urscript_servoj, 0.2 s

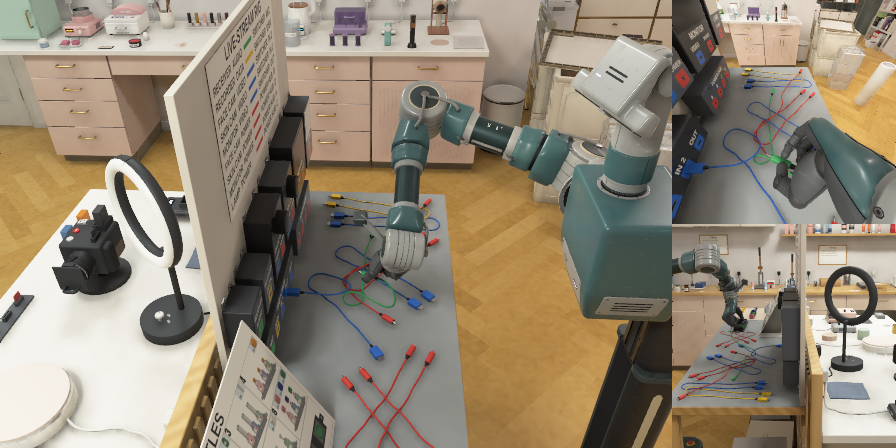R joints 105 22 -120 114 -98 102 35, 479 -118 128, 51 -11 -85, -40 -91 -13, 1, tips 18 34 108, 18 55 110, 7 46 61, -10 44 54, -22 43 49. Torso joints 732. Base. Camera 434 865 972, 9 -81 -58, -100 -9 -3
servoj([1.8351, 0.3886, -2.0916, 1.9874, -1.7058, 1.7796, 0.6073])
rq_move(251)
set_thumb([0.018, 0.034, 0.108])
set_index([0.018, 0.055, 0.110])
set_middle([0.007, 0.046, 0.061])
set_ring([-0.010, 0.044, 0.054])
set_little([-0.022, 0.043, 0.049])
set_torso([0.732])
set_base([0.000, 0.000, 0.0000])

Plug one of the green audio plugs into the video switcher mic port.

servoj([1.8181, 0.2941, -2.0542, 1.9115, -1.7456, 1.7421, 0.5015])
rq_move(255)
set_thumb([0.020, 0.050, 0.098])
set_index([0.022, 0.039, 0.099])
set_middle([0.007, 0.045, 0.062])
set_ring([-0.011, 0.044, 0.055])
set_little([-0.022, 0.043, 0.050])
set_base([0.000, 0.000, 0.0002])
